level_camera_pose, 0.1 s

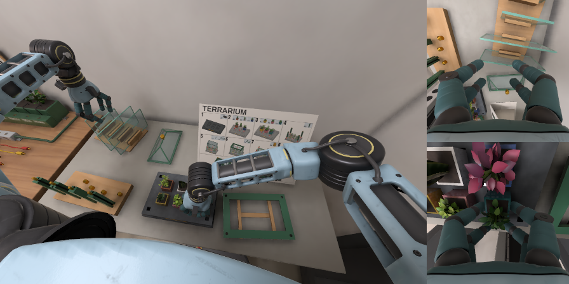R -62 581 139, -15 99 -8, 98 13 -14, 34, tips 19 -25 131, 19 26 131, -19 15 129, -19 -15 129. L -437 415 447, 0 100 0, 22 0 97, 46, tips 19 31 131, 19 -31 131, -19 -30 131, -19 30 131. Base. Head 15 53. Camera 636, 0 80 60, 100 0 0
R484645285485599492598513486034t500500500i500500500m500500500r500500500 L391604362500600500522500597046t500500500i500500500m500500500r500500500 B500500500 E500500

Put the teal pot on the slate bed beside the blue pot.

R484645285485599492598513486040t500496500i500503500m500505501r500495501 Lt500501500
